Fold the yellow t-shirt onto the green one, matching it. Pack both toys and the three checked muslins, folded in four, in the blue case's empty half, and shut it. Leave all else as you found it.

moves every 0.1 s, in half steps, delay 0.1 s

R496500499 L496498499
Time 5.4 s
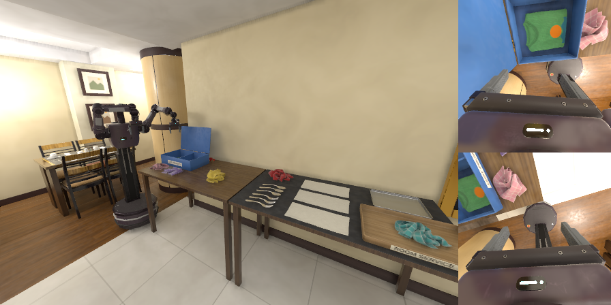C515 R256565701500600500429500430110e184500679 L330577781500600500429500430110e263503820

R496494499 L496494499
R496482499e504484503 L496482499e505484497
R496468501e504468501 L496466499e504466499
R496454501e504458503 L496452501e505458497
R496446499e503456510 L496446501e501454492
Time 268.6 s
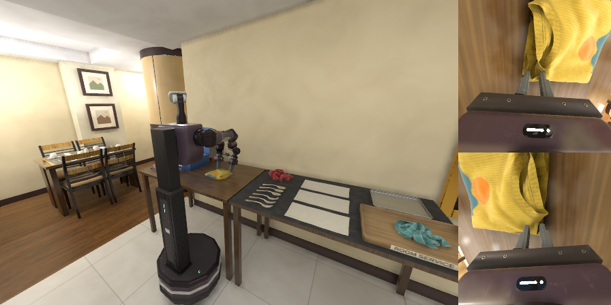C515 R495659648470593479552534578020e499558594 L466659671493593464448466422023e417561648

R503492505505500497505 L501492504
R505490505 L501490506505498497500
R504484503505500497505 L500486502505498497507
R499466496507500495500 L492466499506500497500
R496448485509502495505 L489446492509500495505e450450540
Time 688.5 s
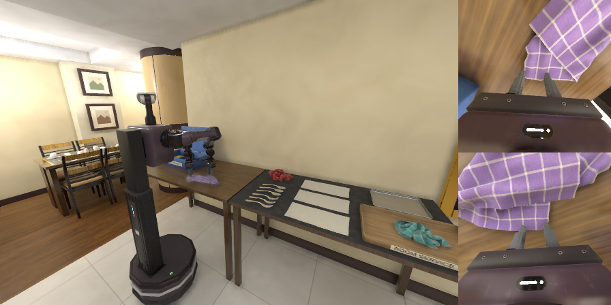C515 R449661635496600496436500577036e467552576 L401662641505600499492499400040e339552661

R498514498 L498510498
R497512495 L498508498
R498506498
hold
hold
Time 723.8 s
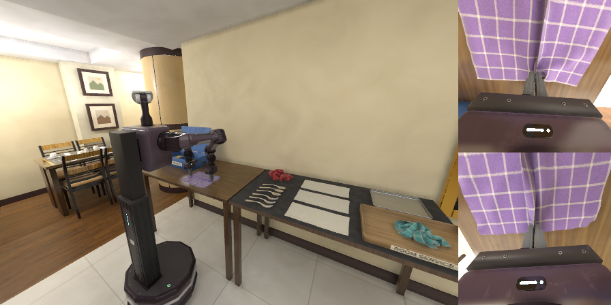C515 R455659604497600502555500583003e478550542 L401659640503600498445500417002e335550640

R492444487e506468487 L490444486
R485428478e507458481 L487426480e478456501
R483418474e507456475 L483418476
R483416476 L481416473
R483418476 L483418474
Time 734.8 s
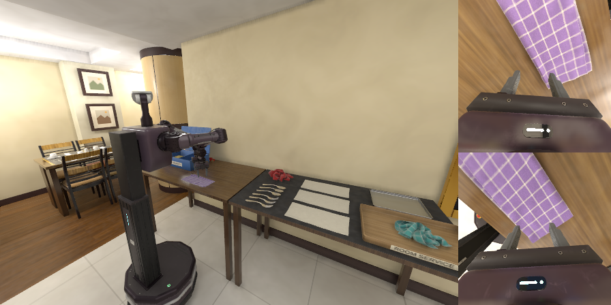C515 R434646598498600509596500528060e479549540 L423646636503600491404500472060e354540632

R461494491504532501500 L514494459498532500500e529488482
R467494493502534500500 L510494457498534500500e522488485
R469496492502534500500 L506496454496534499500
R471494494502530500500 L507494461496530499500
R480496495502518500500 L504496474498518500500
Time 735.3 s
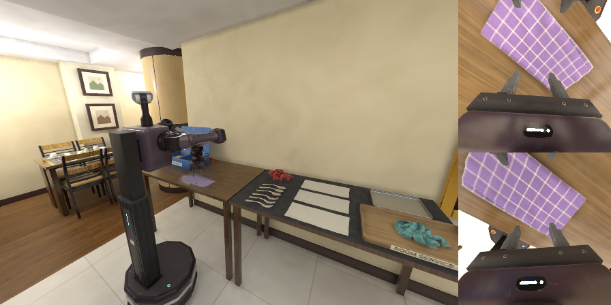C515 R425645596501599512600500497060e477550544 L426645624499599488400500503060e360537628

hold
hold
R498500500500500500500
B500501499
B500506493
B502516481
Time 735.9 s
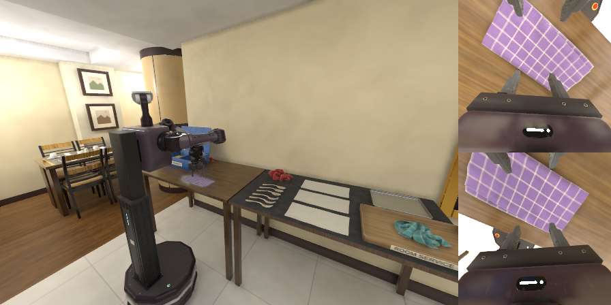C515 R424645596501599512600500493060e476551544 L426645623499599488400500507060e361537628

B503528467
L494500503 B505539455
R494498503 B507548445
B508554437
B508558432
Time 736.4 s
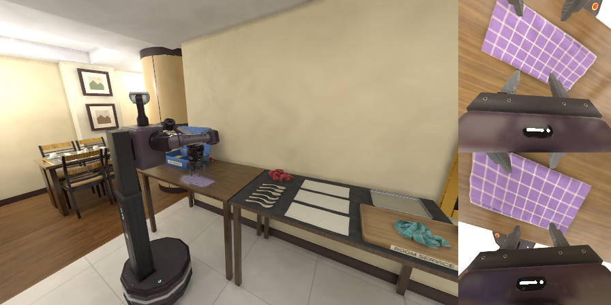C515 R420645598503599512597500475060e462551537 L427645625497599488403500525060e364537642

B509560429
B510560429
B509557432
B508552438
B507545447
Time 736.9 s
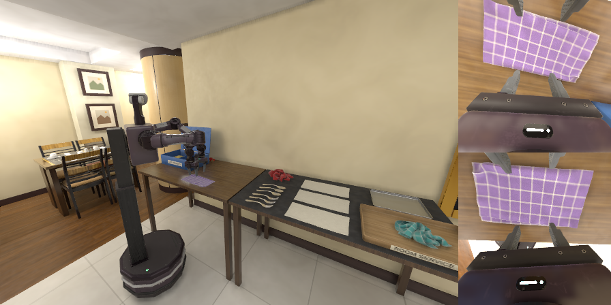C515 R415645602506599511587500450060e439551532 L429645626494599489413500549060e373537658

B505536457
B503526469
B502515482
hold
hold
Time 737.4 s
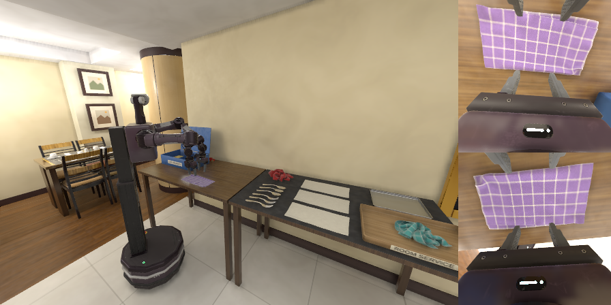C515 R414645604507599510581500442060e431550532 L430645626493599490419500558060e377537664

hold
hold
hold
R495520503 L494520503
R494540503 L492540503
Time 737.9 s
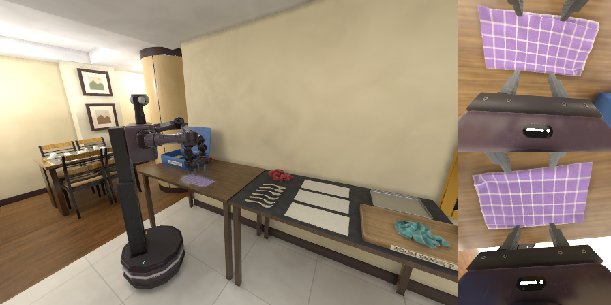C515 R414647604507599510581500442060e431552532 L430647626493599490418500558060e378538664

R494546503 L494548503500502500500
R494542501500502500500 L495542503
R496526501 L494524501
L496506501500500498500
hold
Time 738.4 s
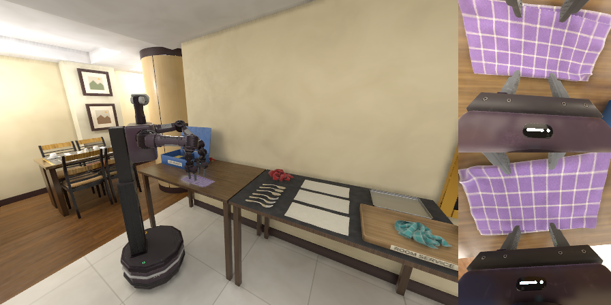C515 R413656604507599510581500441060e431557534 L429656627493599490419500559060e379544664

hold
hold
L498498500
hold
R500498500 L498498500
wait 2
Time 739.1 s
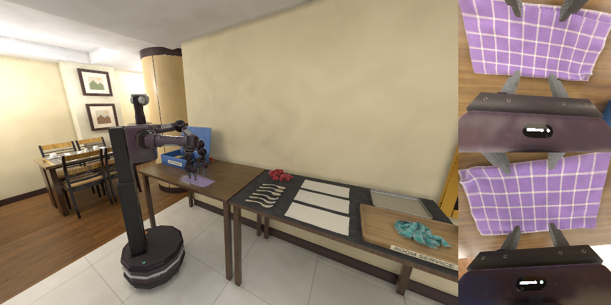C515 R413656604507599510581500441060e431557534 L429656627493599490419500559060e379544664

hold
R496520501500500500504 L495520495500500500504
R496538501 L491538493
R496536501 L493536495e505536495
R498522500 L496522497e502530498
R496510499 Le502518500
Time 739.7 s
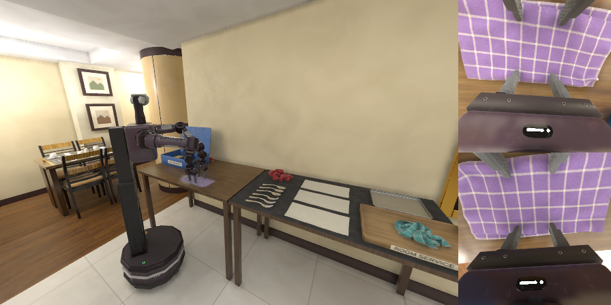C515 R413662605507599510581500441064e430561536 L429662625493599490419500559064e379550663

hold
R498502500
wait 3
R498502500500500500493 L498502502500500500493
hold
hold
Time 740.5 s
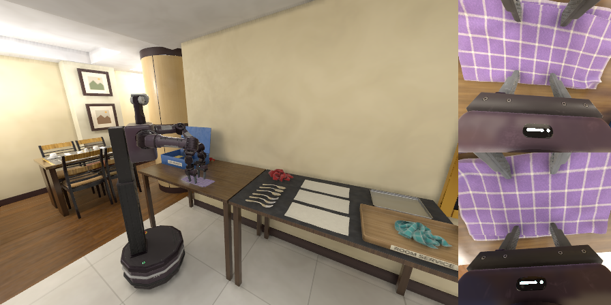C515 R413663605507599510581500441064e430561536 L428663625493599490419500559064e379550663

R498502500500500500504 L498502500500500500504
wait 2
R498502500500500500497 L498502502500500500497
hold
R498502500500500500496
hold
